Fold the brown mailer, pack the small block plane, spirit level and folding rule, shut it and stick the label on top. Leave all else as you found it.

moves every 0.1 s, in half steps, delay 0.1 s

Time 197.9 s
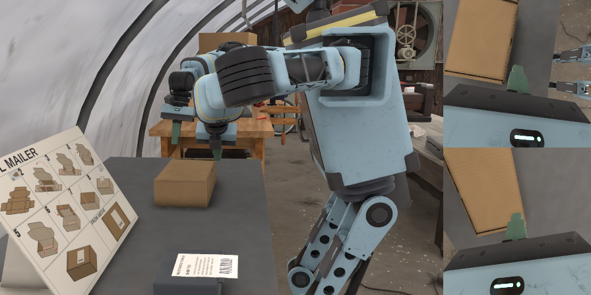C514 R458576570488596476401490510000e508501642 L495576526501583556599505490000e509511422

B494505506
B484513516
R506498496 L506498496502500500500 B474520525
L508498492 B468525531
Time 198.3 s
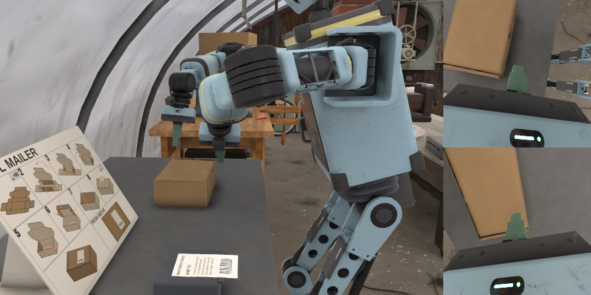C514 R462577560489596475401491506000e510501634 L501576517499583556600505494000e520511413

B466526532
L500500500 B469524529
B478518522
B489509512
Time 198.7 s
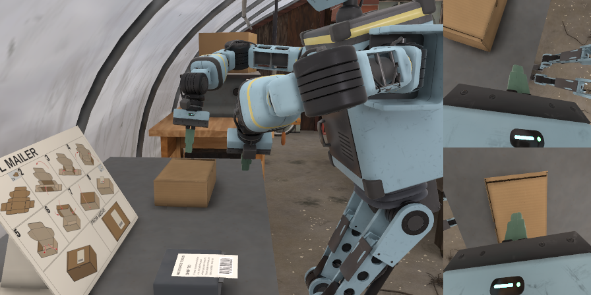C514 R474576537491596475401490497000e514501616 L517576497494582557600505503000e544511397

hold
hold
hold
hold
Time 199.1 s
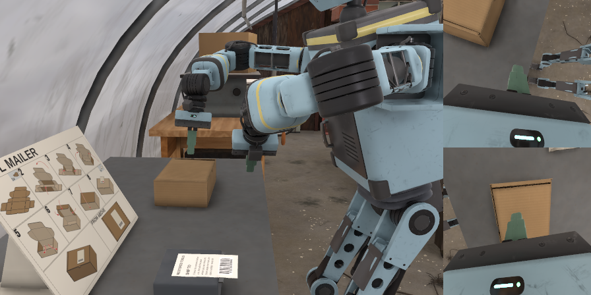C514 R474576537491596475401490496000e514501615 L517576498494582556600505504000e545511396

hold
hold
hold
hold
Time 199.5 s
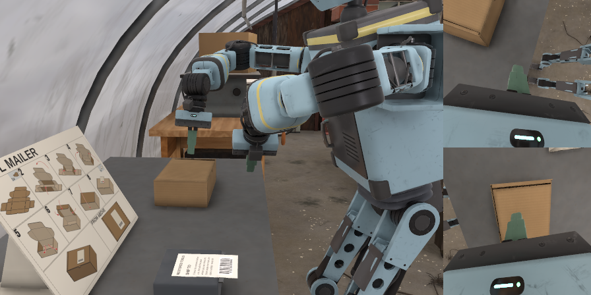C514 R474576536491596475401490496000e514501615 L517576497494582557600505504000e545511396

hold
R498500504 L500502494500500502534
R489500525500502500500 L502508470495496512500
R475500551500506500500 L501516440489494523500
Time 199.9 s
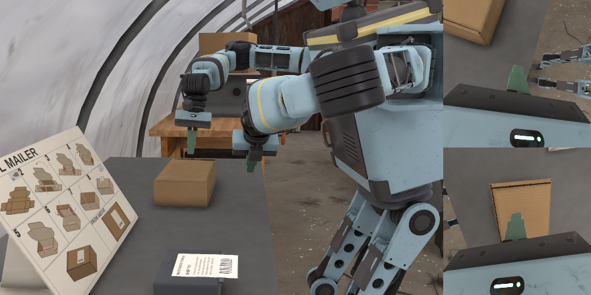C514 R473576539491596475401490497000e515501616 L517577494490583555599509505012e548511394

R466500574500510500500 L503518412486490535500
R459500590500510500500e522502545 L502518392484488543500
R455500594500512500500e522502543 L498512384481488545500
R455498590500512500500e520504537 L494504384481488545500
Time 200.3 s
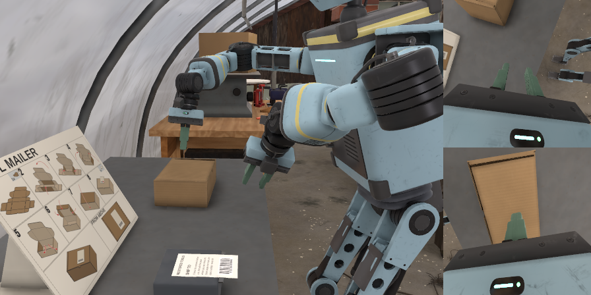C514 R463576559489596476401490506000e520502626 L517580469457580541590543510034e570513382

R464502576500508500500 L493500381481488545500
R473498555500506500500 L491496381481488545500
R488500527 L496496388484488541500
R496500508 L498494394484488539500
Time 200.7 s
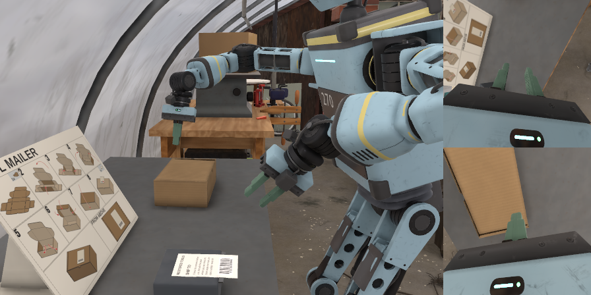C514 R459576569488596476401490510000e522504630 L516580446433568528573568510034e598512376

Re500502500 L496494400484490539500e588490505
L495494406486490537500e578500506
L497492410486490535500e571510512
L499492410486492535500e567518516
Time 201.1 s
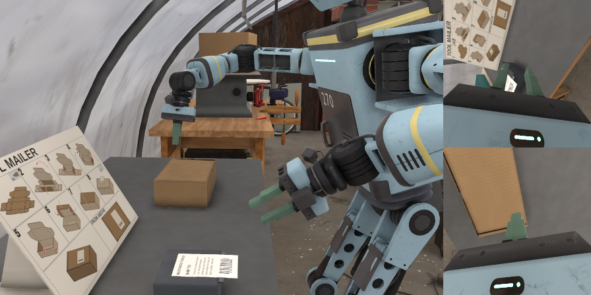C514 R458576569488596476401490510000e522504630 L515578425414549515550586507034e616512378

L499492410486492535500e569532520
L499492418486492531500e561538521
L500496430488492527500e539532516
L501498452493494520500e518518509
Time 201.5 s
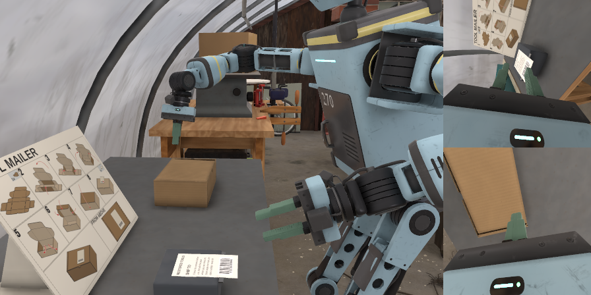C514 R459576569488596476401490510000e522504630 L516577405404527505527596500034e629519382

L499496480495498510500e504504502
hold
L500498500
hold
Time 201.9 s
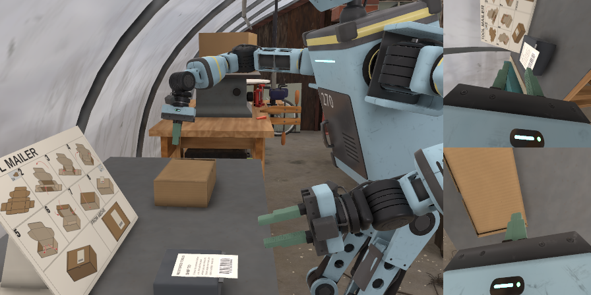C514 R458576569488596476401490510000e522504630 L516577404403525504525597499034e629519382

hold
L488520497e453484481
L476542495e402468466
L466556494
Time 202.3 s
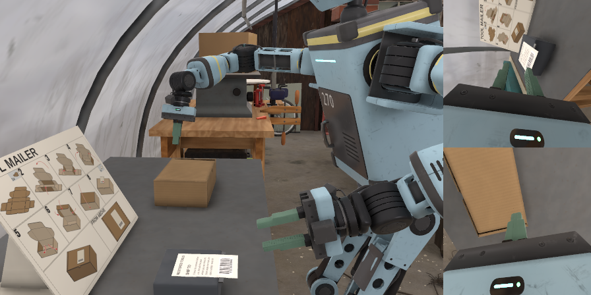C514 R458576569488596476401490510000e522504630 L512583403403525505525597498034e619516379

L464558494
L468544496
L474526499
L476514501e464506502
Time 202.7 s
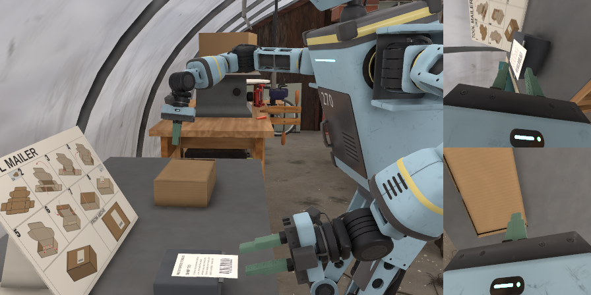C514 R458576569488596476401490510000e522504630 L506591403403524505524597498034e597514376

L478510501
L486506501
hold
hold
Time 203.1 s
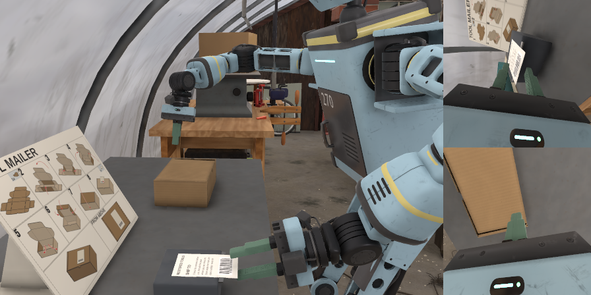C514 R458576569488596476401490510000e522504630 L503592403403525504525597498034e593515377

L500500500502500500466
hold
R500500500
hold
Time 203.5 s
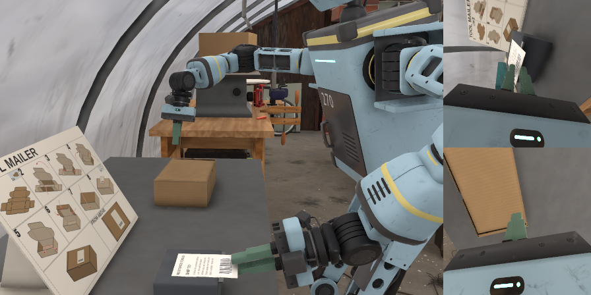C514 R458576569488596476401490510000e522504630 L503592403403524505524597499001e593515377

hold
L500508500
L498508500
L498506500500500496500
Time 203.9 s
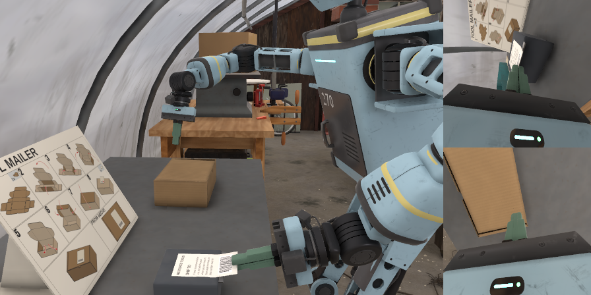C514 R459576569488596476401490510000e522504630 L503591403403523505523597499000e593515377

hold
hold
L506488498
L512466499
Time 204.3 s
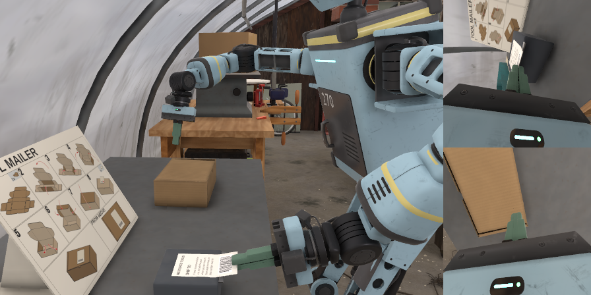C514 R458576569488596476401490510000e522504630 L503590403403524505524597499000e595515376

L518450499e568484498
Re502496498 L520442501e562476501
Re500498500 L519428511e564468504
L519422527
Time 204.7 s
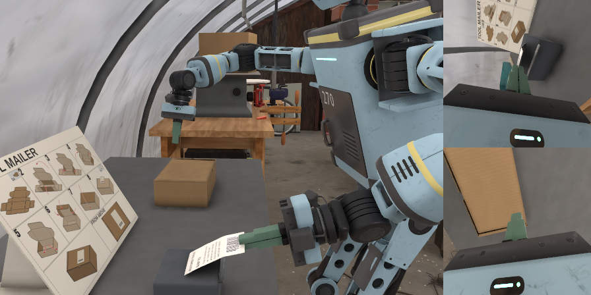C514 R459577569489596476401491510000e522504630 L508575404403525504525597499000e610510377

L503440562500502502500
L487474595
L478498611
L478504613
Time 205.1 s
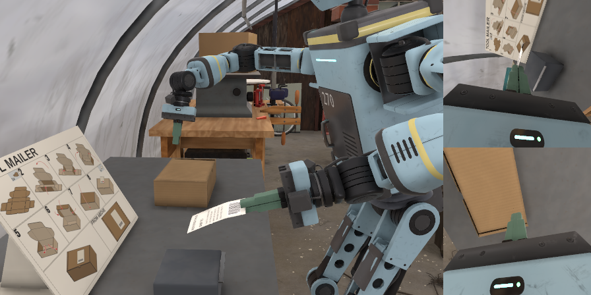C514 R459576569488596476401490510000e522503630 L506570422403525505525597499000e605511376

L478502613500502502500
L480502611
L480502611e376550529
L478502613e371552543
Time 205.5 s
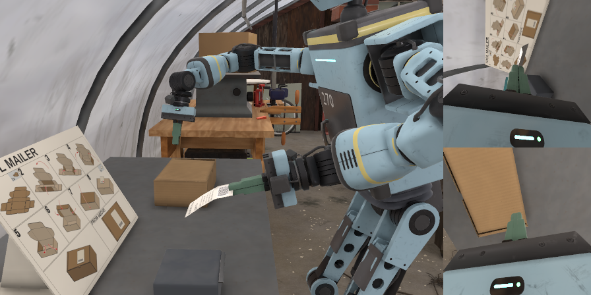C514 R459576569488596476401490510000e522503630 L501570447403524506524597498000e579522380

L478502613e375554557
L480502611500502500500e384554570
L480500607e398550576
L480502603e411546583
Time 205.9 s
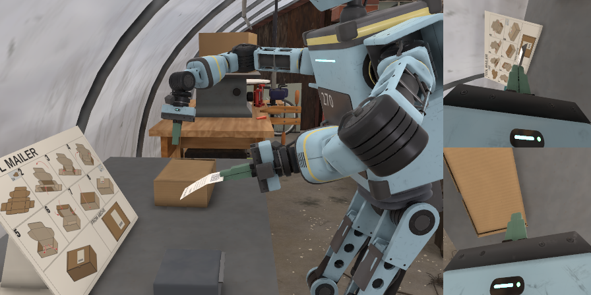C514 R459576569488596476401490510000e522504630 L496571471403524507524597498000e554534394

L483500595502500502500e425540582
L483502587e438534579
L483502585500502500500e448532579
L483500585e454526580
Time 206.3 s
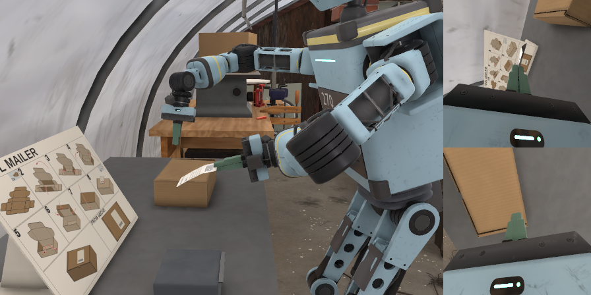C514 R458576569488596476401490510000e522503630 L492571491403523507523597498000e539542413

L485502585e459524582
L485500585e465522582
L483502585500502502500e471520583
L483502585e475518583
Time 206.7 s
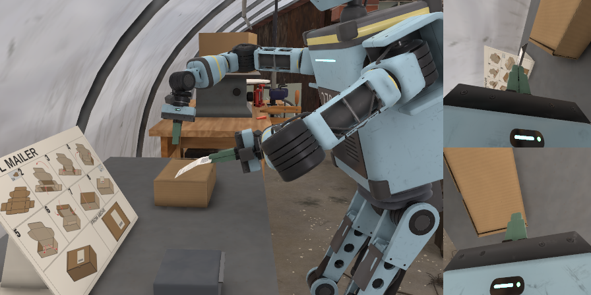C514 R458576569488596476401490510000e522503630 L488571510403522508522597498000e531547431

L485500585e479514583
L485500585e483510581
L485500585e489508582
L485502587500502500500e494506580
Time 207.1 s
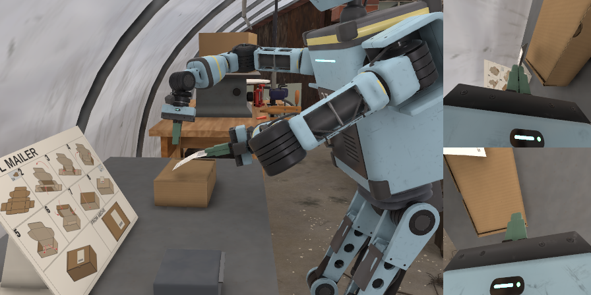C514 R458576569488596476401490510000e522503630 L485571529403522508522598498000e528549449

L485502587e498504580
L485502583e500502578
L486500573
L489500557500502500500
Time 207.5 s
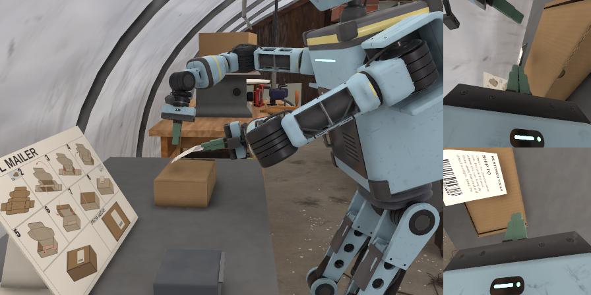C514 R458576569488596476401490510000e522504630 L481572548403522509522598498000e528550467

L494500532
hold
hold
hold
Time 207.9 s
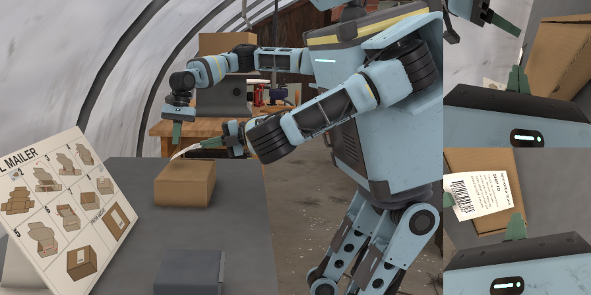C514 R458576569488596476401490510000e522503630 L481572552403522509522598498000e528550470

R497512474512502501500 L494522498502500502500
R493524448524502499500 L488542497502500504500
R492534431530502496500 L490548493500500504500
R492536433530504496500e458500394 L496540496500500506500
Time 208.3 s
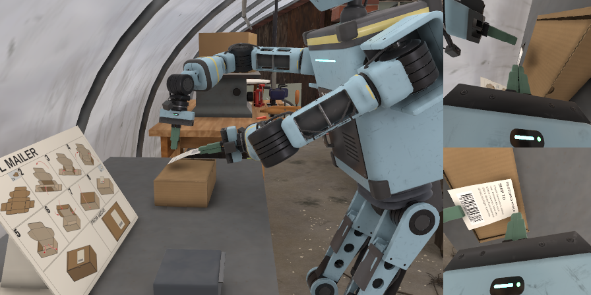C514 R457582558490599493401491509000e515503617 L479580551402519509519598498000e530553470

R497540454522502499500 L506536498502502508500
R499540478510500501500 L510530501502500506514e510510505
R500540494 L508518500500500504500
R498536500
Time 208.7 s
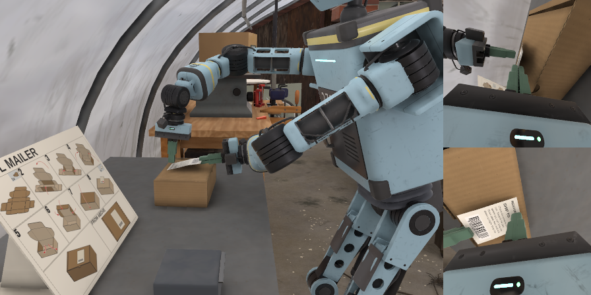C514 R457589554490600501401490510000e511506605 L480585551402515510515599499014e532555472

R500524500500500500500 L502504498
L508502498
L528502498500500496500
L544504494500500494486
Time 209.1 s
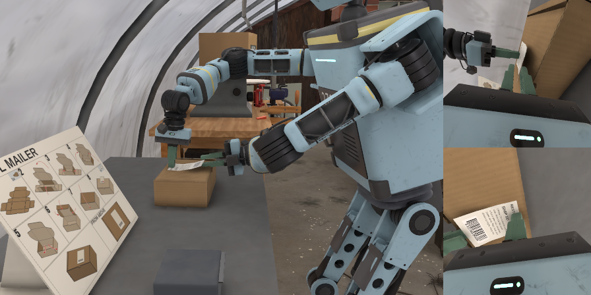C514 R457592554490600501401490510000e511508605 L483585550402516510516599499014e533556471

L550510495498500492500
L548518495499500490500
L532540496499500486500e510516501
L512556499499500484500e510514503
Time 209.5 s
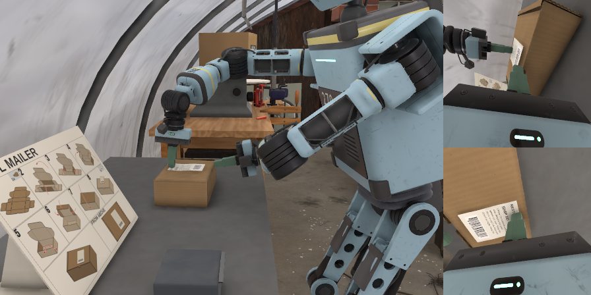C514 R457592554490600501401490510000e511508605 L493590549403524510524597498000e535560470

L494544502499500488500
L486524501498500494500
L488510501
hold
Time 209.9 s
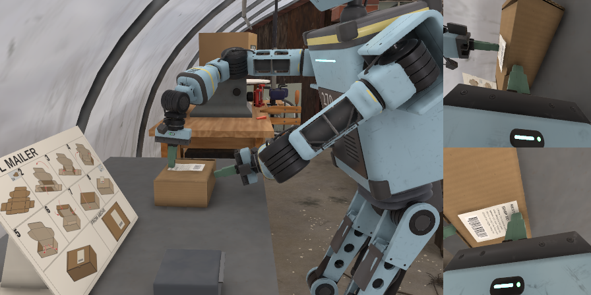C514 R457592554490600501401490510000e511508605 L491597550405529509529596497000e536561470

hold
L500500500
R502506498
R518506497
R534508496
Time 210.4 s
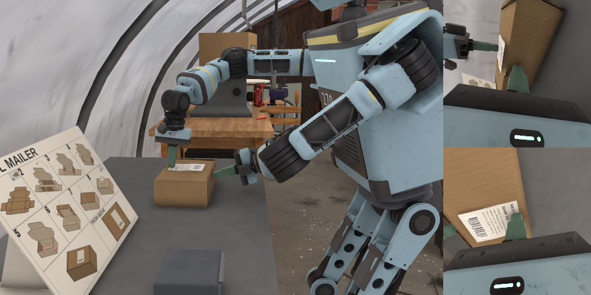C514 R458591553490599501401490510000e511508606 L491597550405529510529596497000e536561471

R546510497
R552510497e505488518
R554510495e505486516
R554510495
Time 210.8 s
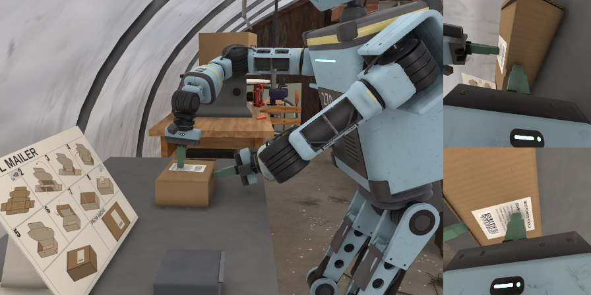C514 R467592552489599501401489510000e512505609 L492597550405529510529596497000e536561471

R556510495
R556510495
R554510497
R550504499
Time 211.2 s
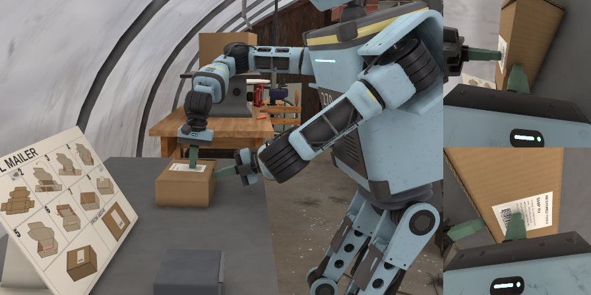C514 R478592551489599501401489510000e514503613 L492597550405529510529596497000e536561470

R536478502e507478514
R515444511496500500540e515462527 L498496498500500498540
R502424536486500501540 L513480487498502492540
R504428564478498501540 L526464469497506484540
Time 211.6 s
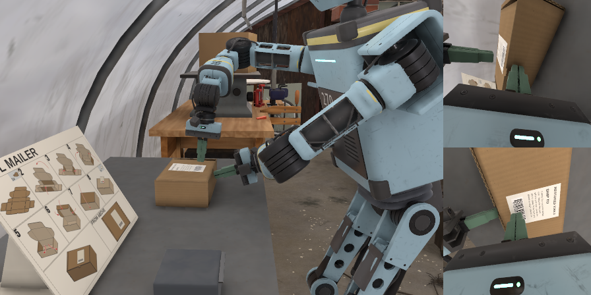C514 R481582555489599496401489510015e518497621 L493595548406532510532595496016e535561469

R506434578472496500540 L519458439495514478540
R505436582470496502540 L501456412493520474539e467452376
R506436580472496502526 L492454397491524473500e474434362
R506438576474498503500 L492452395491524473500e488426359
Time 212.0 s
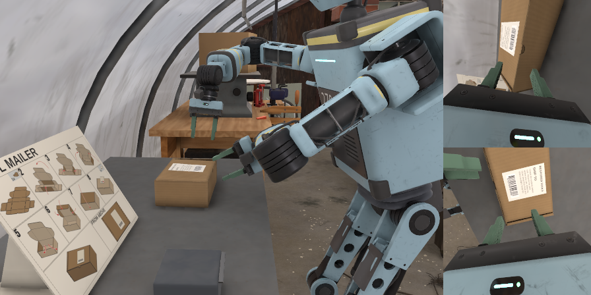C514 R483567573488596475401490509070e536497646 L494585531415549520547587486070e529551444

R505450562476498501500 L492452397493524474500e504418362
R505466546482498501500 L493456401493522474500e517416371
R501482526 L495462418493518478500e524426395
R500494508 L497472438495514484500e524442425
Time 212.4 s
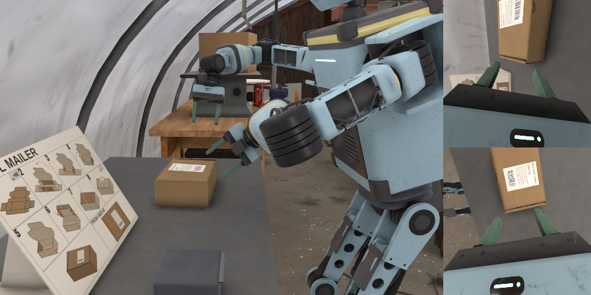C514 R484559583486592462401489510069e548498655 L493575511430565530559576473070e532534417

L498486466499508490500e514468459
Le505488486
hold
hold
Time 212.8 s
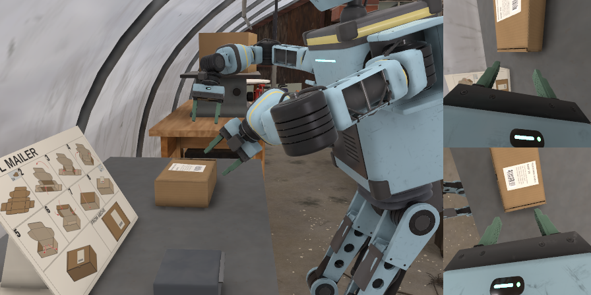C514 R483559583486592462401489510069e548498655 L493573506434568532562573471070e534529412

hold
hold
L500502498
hold
hold
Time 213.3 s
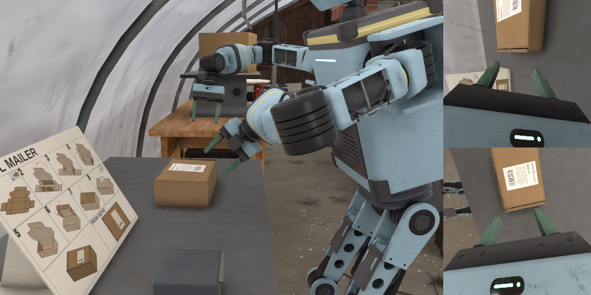C514 R483559583487592463401490510069e547498655 L493574506434568532562573471070e534530412

hold
hold
hold
hold
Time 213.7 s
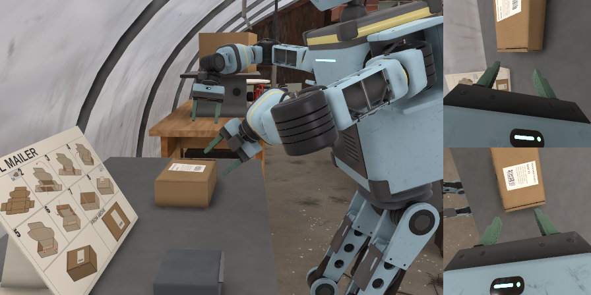C514 R483559583487592463401490510069e547498655 L493574506434568532562573471070e534530412

hold
hold
hold
hold
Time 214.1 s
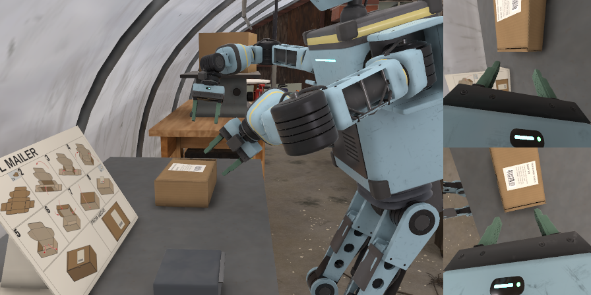C514 R483559583487592463401490510069e547498655 L493574506434568532562573471070e534530412

done
